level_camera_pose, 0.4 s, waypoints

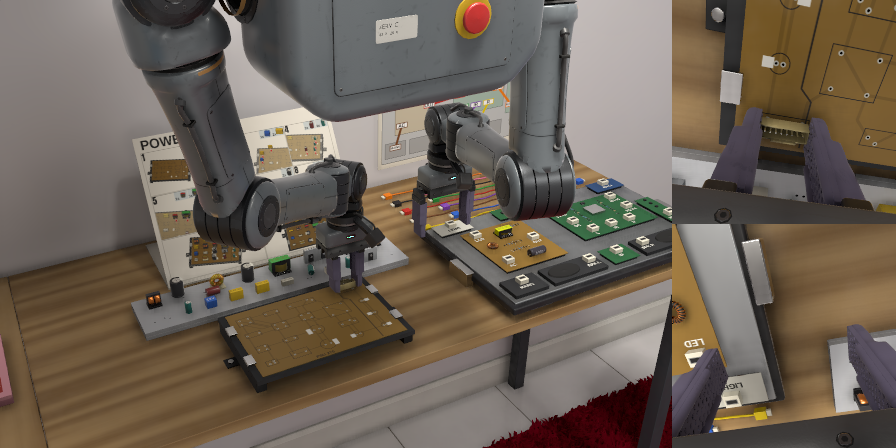R 192 748 1343, 0 100 0, -90 0 -45, 94. L 0 805 1230, 0 100 0, -90 0 -44, 35. Base. Camera 840, -1 49 87, 100 2 0
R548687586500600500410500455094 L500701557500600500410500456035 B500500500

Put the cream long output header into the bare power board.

L500702557500600500410500456000
